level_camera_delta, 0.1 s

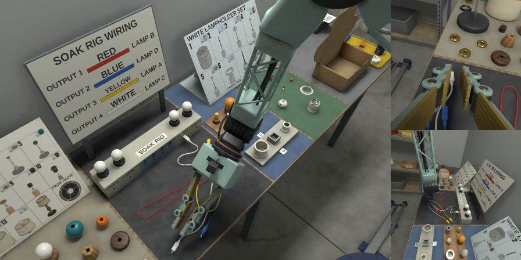R -39 862 347, -50 62 -61, -77 0 64, 19. Base. Camera 944, 0 78 63, 100 0 0

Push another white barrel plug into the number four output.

R495516491499486500500
